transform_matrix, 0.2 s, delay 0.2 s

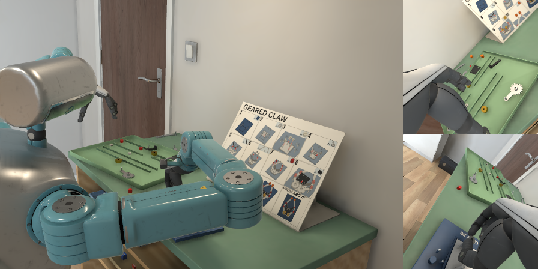R 527 8 53, -8 2 -100, 32 95 0, 3, tips 18 33 107, 18 57 108, 6 44 67. L 491 392 205, 0 0 -100, -99 15 0, 96, tips 15 12 123, 21 -106 124, 4 -106 125. Base. Camera -93 -837 574, 62 72 -30, 77 -64 5
right matrix: -0.945 0.317 -0.076 0.527 0.316 0.948 0.022 0.008 0.079 -0.003 -0.997 0.053; gripper: 0.003; thumb: 0.018 0.033 0.107; index: 0.018 0.057 0.108; middle: 0.006 0.044 0.067
left matrix: -0.148 -0.989 0.002 0.491 -0.989 0.148 -0.001 0.392 0.000 -0.002 -1.000 0.205; gripper: 0.096; thumb: 0.015 0.012 0.123; index: 0.021 -0.106 0.124; middle: 0.004 -0.106 0.125
base: 0.000 0.000 0.000

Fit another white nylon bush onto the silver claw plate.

right matrix: -0.945 0.317 -0.076 0.526 0.317 0.948 0.022 0.008 0.079 -0.003 -0.997 0.048; gripper: 0.000; thumb: 0.018 0.036 0.106; index: 0.019 0.055 0.107; middle: 0.006 0.044 0.066
